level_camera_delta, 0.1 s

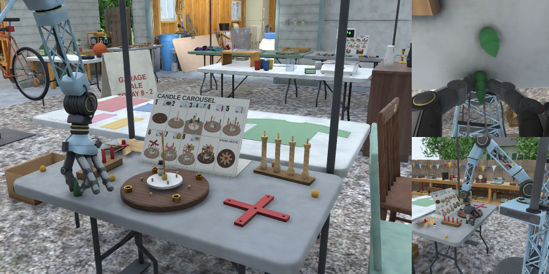R -438 544 1195, -7 97 -24, 86 -6 -50, 16, tips 0 -21 175, 30 118 163, 0 19 178, -30 117 163. Base. Camera 578, 0 30 95, 100 1 0

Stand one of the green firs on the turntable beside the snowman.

R500500500500500500485t500509496i500492506m500487495r500492505
